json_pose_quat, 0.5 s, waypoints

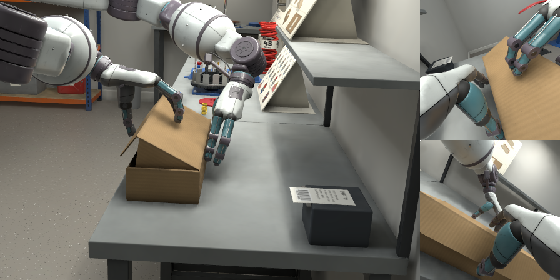R 667 0 860, 36 -2 -93, 93 -2 36, 102, tips 21 -6 153, 30 117 155, 6 117 154. L 810 8 800, -29 0 -96, -4 100 1, 119, tips 21 14 152, 29 -130 153, 6 -130 154. Base. Camera 848 -1324 1221, -3 96 -29, 100 5 4
{"right": {"position": [0.667, 0.000, 0.860], "rotation": [0.134, 0.705, 0.685, 0.126], "gripper": 0.102, "thumb": [0.021, -0.006, 0.153], "index": [0.030, 0.117, 0.155], "middle": [0.006, 0.117, 0.154]}, "left": {"position": [0.810, 0.008, 0.800], "rotation": [0.147, 0.019, -0.989, -0.004], "gripper": 0.119, "thumb": [0.021, 0.014, 0.152], "index": [0.029, -0.130, 0.153], "middle": [0.006, -0.130, 0.154]}, "base": [0.000, 0.000, 0.000]}

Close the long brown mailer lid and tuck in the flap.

{"right": {"position": [0.694, 0.000, 0.857], "rotation": [0.127, 0.706, 0.686, 0.121], "gripper": 0.038, "thumb": [0.023, 0.040, 0.151], "index": [0.030, 0.090, 0.155], "middle": [0.006, 0.103, 0.153]}, "left": {"position": [0.809, 0.007, 0.800], "thumb": [0.022, 0.015, 0.152], "index": [0.030, -0.130, 0.154]}, "base": [0.000, 0.000, -0.001]}
